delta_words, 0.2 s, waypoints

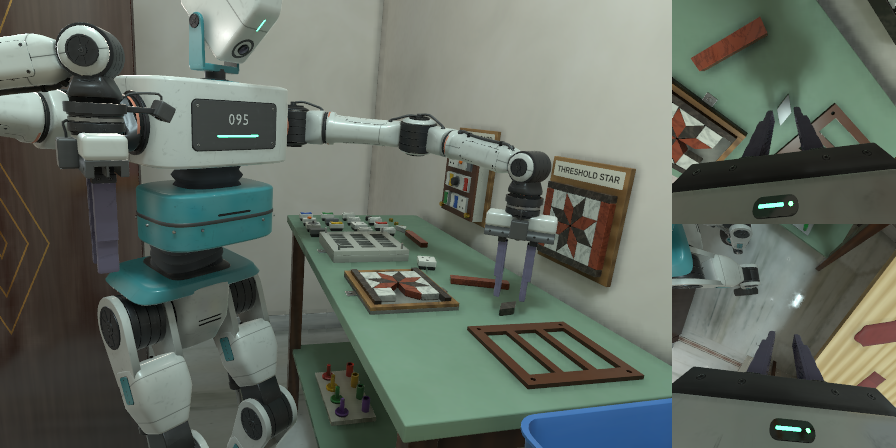R -296 212 580, 0 100 0, 57 0 -83, 33. L 380 346 881, 0 100 0, 91 -1 -42, 37. Base. Camera 392, 1 25 97, 100 -6 0

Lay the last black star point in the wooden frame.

L right 1 down 14 near 1 tipaway 0 B500500500
